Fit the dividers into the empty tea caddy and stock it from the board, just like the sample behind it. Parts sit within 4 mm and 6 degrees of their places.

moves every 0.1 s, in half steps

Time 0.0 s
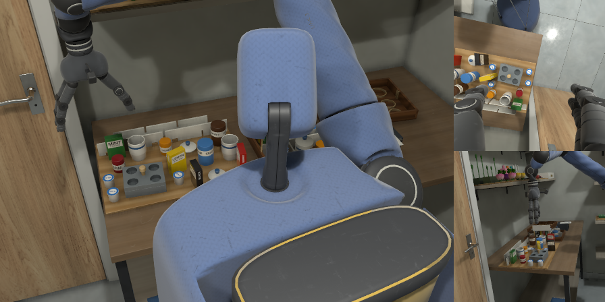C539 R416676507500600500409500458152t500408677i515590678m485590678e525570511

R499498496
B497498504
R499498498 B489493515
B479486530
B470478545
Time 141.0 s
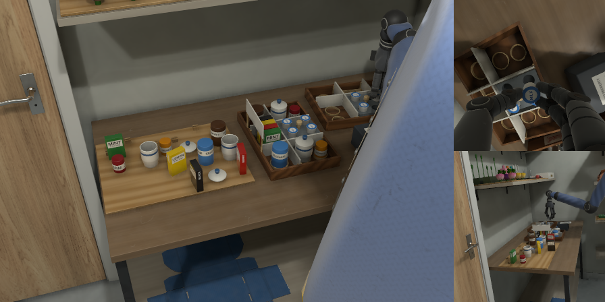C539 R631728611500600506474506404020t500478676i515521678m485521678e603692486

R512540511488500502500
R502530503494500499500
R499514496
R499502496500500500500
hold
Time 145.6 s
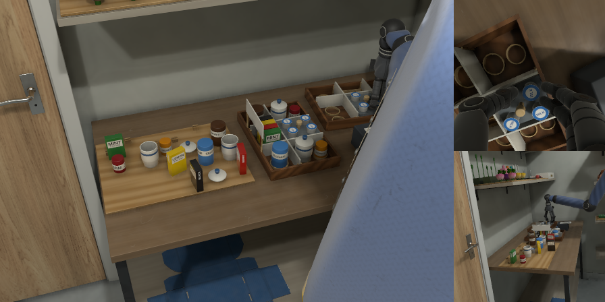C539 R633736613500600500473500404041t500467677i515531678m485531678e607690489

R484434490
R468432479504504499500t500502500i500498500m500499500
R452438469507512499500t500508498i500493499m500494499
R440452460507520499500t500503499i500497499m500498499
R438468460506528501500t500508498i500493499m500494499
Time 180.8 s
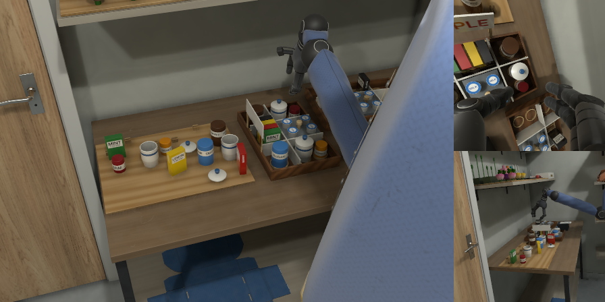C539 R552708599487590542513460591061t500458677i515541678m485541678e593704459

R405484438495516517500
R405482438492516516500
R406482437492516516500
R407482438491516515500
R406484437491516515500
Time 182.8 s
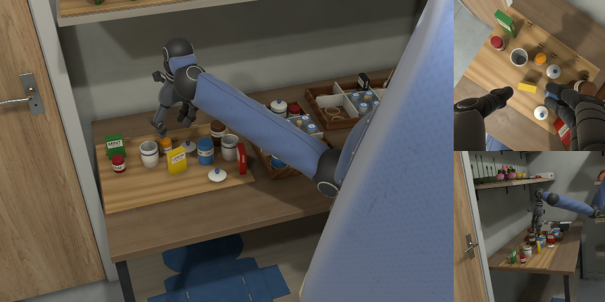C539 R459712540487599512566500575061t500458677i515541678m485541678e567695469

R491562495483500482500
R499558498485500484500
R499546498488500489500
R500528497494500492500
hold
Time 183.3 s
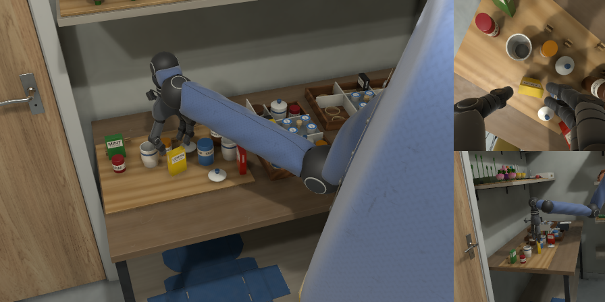C539 R458726539500600500567500575061t500458677i515541678m485541678e560693469

hold
R503502498
R503510498501498502500
R500522497
R499528496
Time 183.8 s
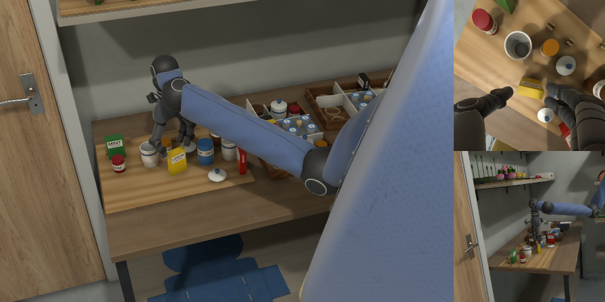C539 R458729539500600500566500575061t500458677i515541678m485541678e560694468

R500528497
R502520499500500500500
R502510499
hold
hold
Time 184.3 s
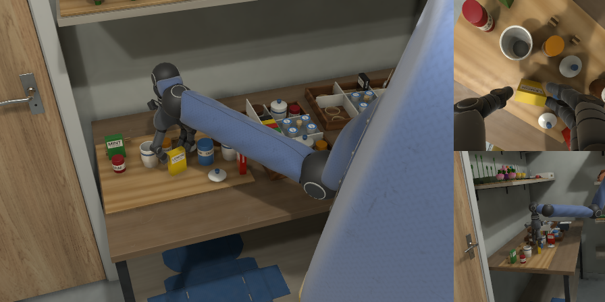C539 R458734539500600500566500575061t500458677i515541678m485541678e559694466

Rt500504500i500496500m500496500
Rt500511500i500489500m500489500
Rt500507499i500495500m500495500
Rt500501500m500500501
Rt500503499i500499500m500498500
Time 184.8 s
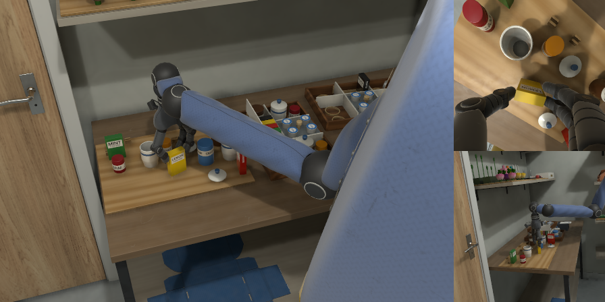C539 R458734539500600500566500575051t500463677i515534678m485538679e559694466

Rt500513497i500491498m500489498
Rt500523493i500483496m500481495
Rt500526491i500481494m500476493
Rt500523492i500488496m500475493
Rt500522493i500493498m500471492
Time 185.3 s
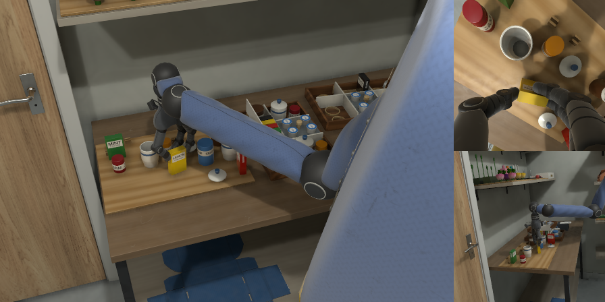C539 R458734539500600500566500575034t500471675i515515672m485540678e559694466

Rt500519494i500498500
Rt500518495i500500501m500474494
Rt500516495i500502501m500476494
R500494497t500514496i500503502m500478495
R500478497504500505500t500512497i500504502m500479496
R502456496507500509500t500511497i500504501
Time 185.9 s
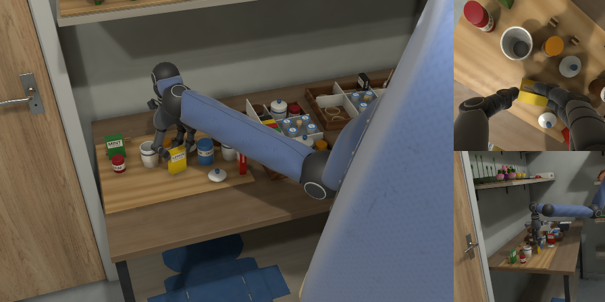C539 R458733539499600501566500575036t500470676i515516674m485540679e560695466

R503434495513500513500t500511497i500503501m500480496
R506422498517500518500t500510498i500502501m500479496
R512426508518500519500m500478495
R521438519517500518500i500501500
R535446541518498516500t500511497i500501500m500483496
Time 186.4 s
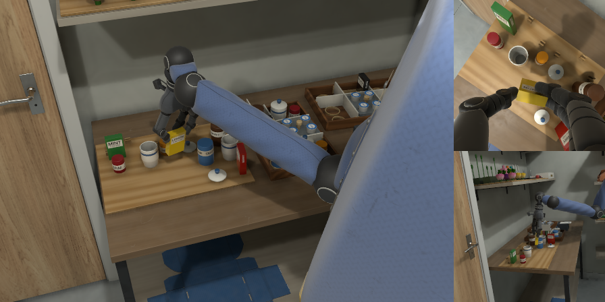C539 R460717540485598513566500575038t500468676i515519675m485539679e568698465

R550452560522494515500t500510497i500502500m500484497
R563460573527488512500
R569470578528486506500t500509497m500482496
R570478582526484500500t500510497m500481496
R572484584523484497500t500512497i500499500m500480496
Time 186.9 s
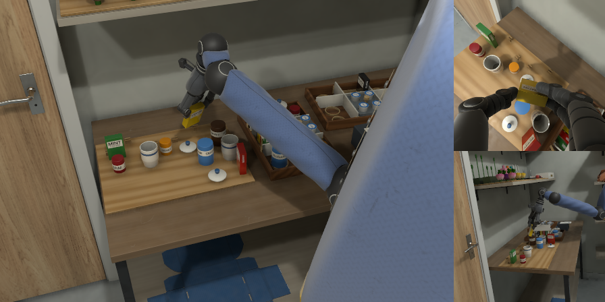C539 R476706561473591531558489581039t500468676i515521675m485539679e576701460

R572494584522484493500t500513496i500498499m500479495
R576498583520484489500t500514496
R578500581517484486500
R579500580516484485500
R581500579513484484500
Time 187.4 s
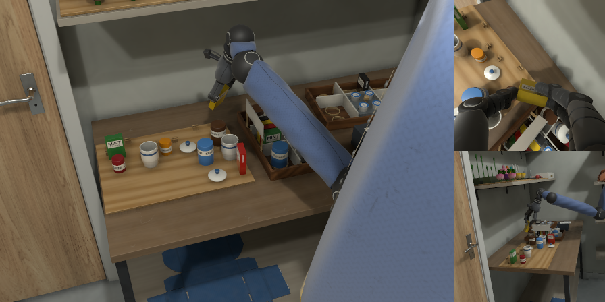C539 R496706584476588541543471586038t500468676i515520675m485539679e579702461

R583500575513484484500
R586500572512484483500
R588500568509484480500
R592498567507484479500
R592500565505484481500
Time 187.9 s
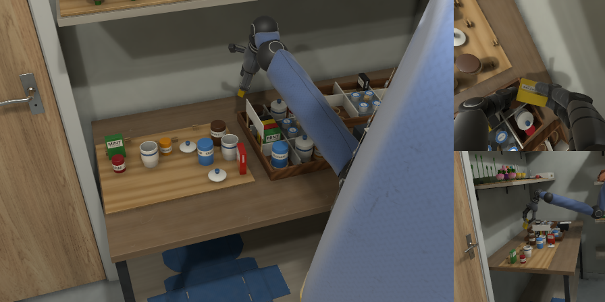C539 R518707603483588545524459588038t500468676i515520675m485539679e585700467

R594498561505484481500
R595498555503484482500
R599496554502484480500
R599498551502484480500
R604498547502484480500
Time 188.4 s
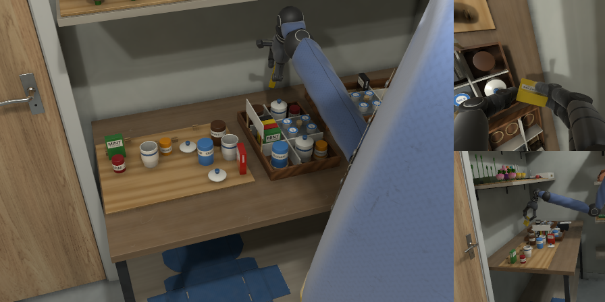C539 R544708619492589546503454589038t500468676i515520675m485538679e592697475

R605500542501484482500
R605498539498484481500
R605498536498484481500
R607498535498484481500
R607500532498484481500
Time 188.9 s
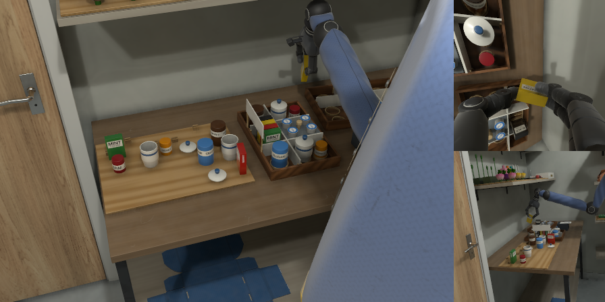C539 R569709629499590544484457589038t500468676i515520675m485538679e601694482

R610498530496484482500
R611498527495484484500t500513497
R611498527495484484500
R610502525493486485500
R606512523487488487500
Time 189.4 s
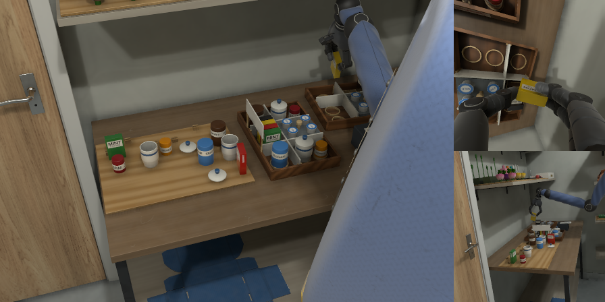C539 R601710639507592540463465586038t500468676i515520675m485538679e611690489

R596526521480492491500t500512497i500501501m500480495
R576540519475496494500
R558550512475500497500t500511497
R533554507476500499500m500481495
R518554501479502499500t500510497
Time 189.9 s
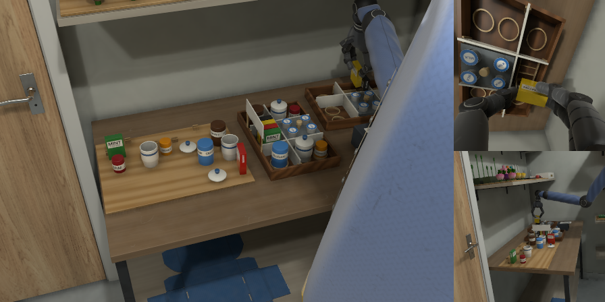C539 R618721643510597522458484590039t500468677i515521676m485538679e615680501

R506544498486502501500
R502528499493500501500
R500512497t500512497
R499502496500500500500t500514496i500499499m500481495
Rm500480495
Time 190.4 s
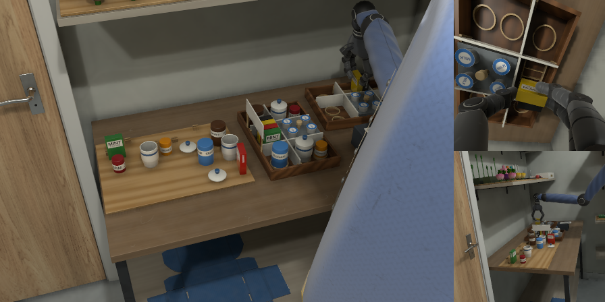C539 R620730643509599512459493591039t500467677i515520675m485538678e615677504

hold
Rt500514496i500499500
R500496503497500500500
R499498506496500501500
R500500503496500501500
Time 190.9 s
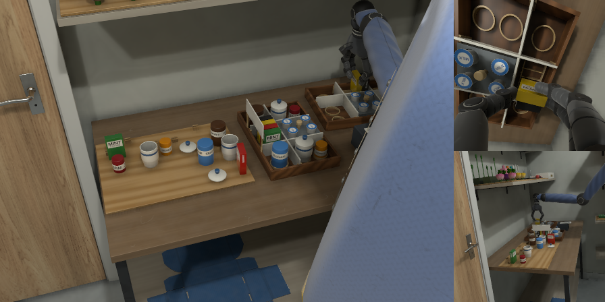C539 R620731644509599510459494591038t500468676i515519675m485538678e615676506

R499502498
R498500497
R497498492
R497498492
R499498493
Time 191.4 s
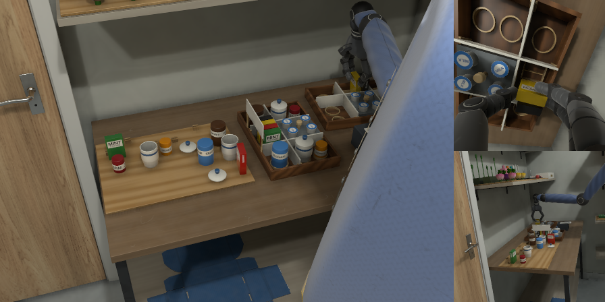C539 R619732643509599510459495591038t500468676i515519675m485538678e614676506

R502500496
R504500499498500504500
R507500502495500507500t500513496i500501500
R507498505492500509500
R508500507492500509500
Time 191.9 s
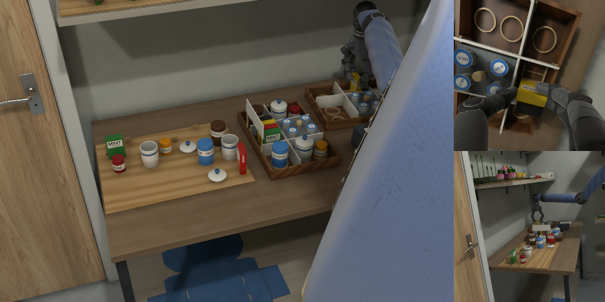C539 R620733645504600505459497591039t500468676i515520675m485538678e613673509

R508498507492500509500
R507500502493498508500t500514496i500499500m500479495
R504500499t500515496
R502502496
R499500496
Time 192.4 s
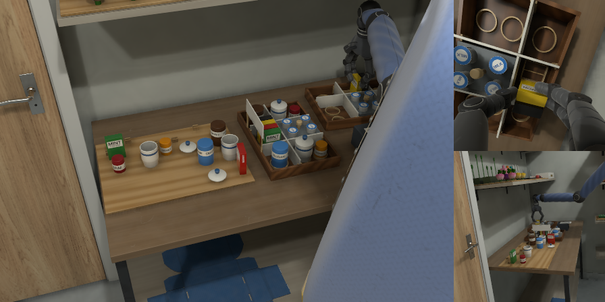C539 R621734645500600501459499591038t500468676i515519675m485538678e612669513

R500498497t500514497
R500498497
hold
Rt500513497i500501501m500482496
Rt500511497m500484496
R499496498t500505499m500492499
R498496501t500499500i500499499m500499500
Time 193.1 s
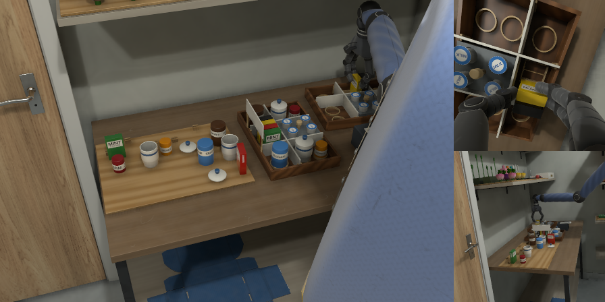C539 R621735645500600502459499591039t500468677i515520676m485538678e613669514

R498496501t500498500i500501499m500501500
Rt500498500i500503500m500503500
R499498498t500497500i500505500m500504500
Rt500494500i500513502m500506500
Ri500515502m500504500
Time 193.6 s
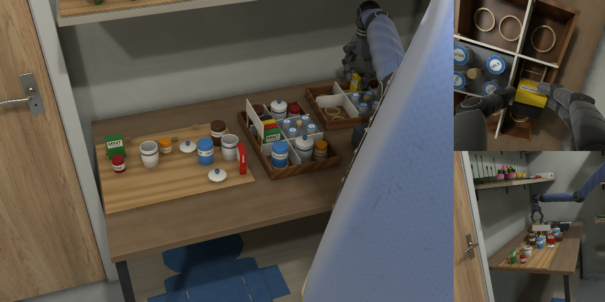C539 R621735646500600502459499591049t500462677i515525675m485543678e613668514

Ri500513502m500500499
Rt500499500m500496500
Ri500504501m500495500
hold
R499484496
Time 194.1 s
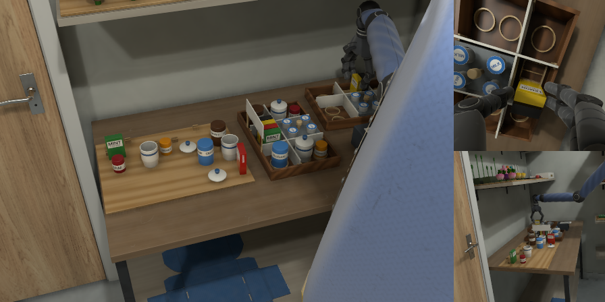C539 R621735646500600502459498591058t500459677i515538678m485540678e613668514

R498466497
R488452497
R473446496t500501500i500499500m500499500
R457454494t500506500i500495500m500495500
R443466492
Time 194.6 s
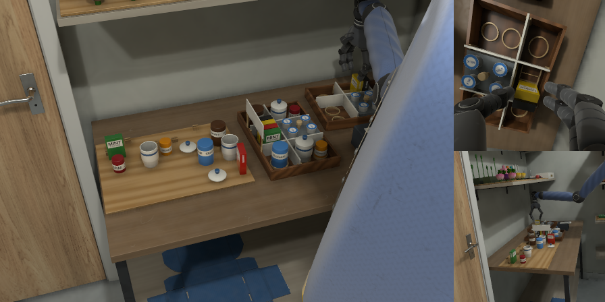C539 R616725646500600502459498591055t500461677i515537678m485538678e609669514

R424482489t500506500i500495500m500495500
R408492487498498501500t500505500i500495500m500495500
R398496487t500504499i500498500m500497500
R392496483500498500500t500512497i500492498m500491498
R393498481500498500500t500504499i500498499m500497499
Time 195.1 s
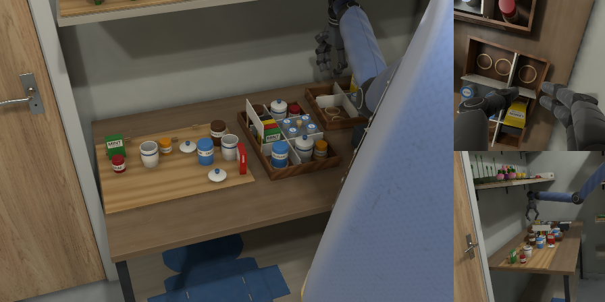C539 R595723644500600501458499591041t500468676i515531678m485532678e598671512

R393498481t500498501i500500501m500500501
R393496481500498503500i500502501m500502501
R392496476500496503500
R392498473500496500500
R394498472
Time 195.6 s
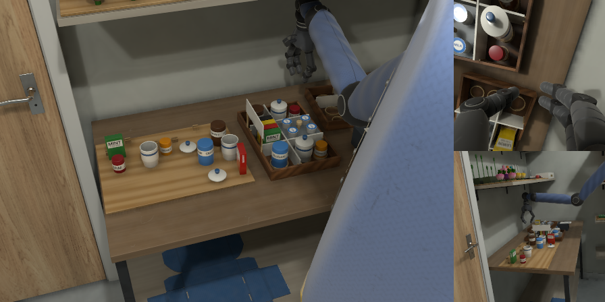C539 R563724638500600501455499590038t500469677i515530678m485530678e586673509

R394496469500498500500
R396496465500498503500
R396498463500496503500
R398498461
R398498456
